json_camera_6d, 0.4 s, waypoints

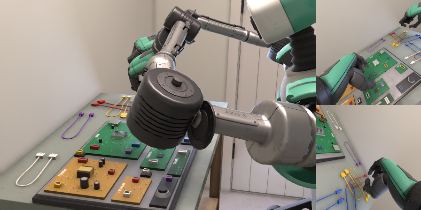R -57 -107 1475, -29 85 44, -92 -13 -36, 4, tips 17 33 106, 18 61 108, 6 44 75, -10 40 66, -22 39 60. L -16 -31 1125, 11 82 56, 91 14 -38, 32, tips 15 -14 125, 15 -79 126, 6 -44 75, -10 -41 66, -22 -39 60. Base. Camera 514, 0 -95 -32
{"right": {"position": [-0.057, -0.107, 1.475], "rotation": [0.253, 0.510, -0.822, -0.922, -0.132, -0.365], "gripper": 0.004, "thumb": [0.017, 0.033, 0.106], "index": [0.018, 0.061, 0.108], "middle": [0.006, 0.044, 0.075], "ring": [-0.010, 0.040, 0.066], "little": [-0.022, 0.039, 0.060]}, "left": {"position": [-0.016, -0.031, 1.125], "rotation": [0.391, -0.552, 0.736, 0.913, 0.135, -0.384], "gripper": 0.032, "thumb": [0.015, -0.014, 0.125], "index": [0.015, -0.079, 0.126], "middle": [0.006, -0.044, 0.075], "ring": [-0.010, -0.041, 0.066], "little": [-0.022, -0.039, 0.060]}, "base": [0.000, 0.000, 0.000]}

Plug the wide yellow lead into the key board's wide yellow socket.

{"right": {"position": [-0.066, -0.042, 1.600], "rotation": [0.140, 0.330, -0.933, -0.990, 0.042, -0.133], "gripper": 0.005, "thumb": [0.017, 0.032, 0.107], "index": [0.017, 0.062, 0.107], "middle": [0.006, 0.044, 0.075], "ring": [-0.010, 0.041, 0.067], "little": [-0.021, 0.039, 0.060]}, "left": {"position": [-0.006, 0.002, 1.204], "rotation": [0.421, -0.617, 0.665, 0.894, 0.160, -0.418], "gripper": 0.032, "thumb": [0.015, -0.014, 0.125], "index": [0.015, -0.079, 0.126], "middle": [0.006, -0.044, 0.075], "ring": [-0.010, -0.041, 0.066], "little": [-0.021, -0.039, 0.059]}, "base": [0.000, 0.000, 0.000]}
